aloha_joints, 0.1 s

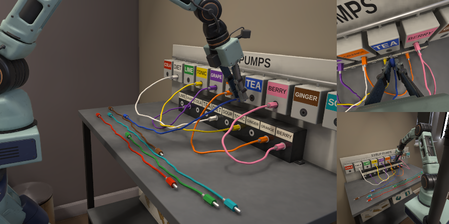R joints 30 31 13 86 6 36 -24, 673 -199 1037, 50 -1 -87, -1 -100 0, 15. Torso joints 335. Base. Camera 47 -869 1221, 47 84 -27, 88 -48 2
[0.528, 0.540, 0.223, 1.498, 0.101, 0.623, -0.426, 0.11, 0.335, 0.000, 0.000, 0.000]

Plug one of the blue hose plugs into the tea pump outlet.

[0.514, 0.556, 0.217, 1.476, 0.094, 0.628, -0.413, 0.00, 0.335, 0.000, 0.000, 0.000]
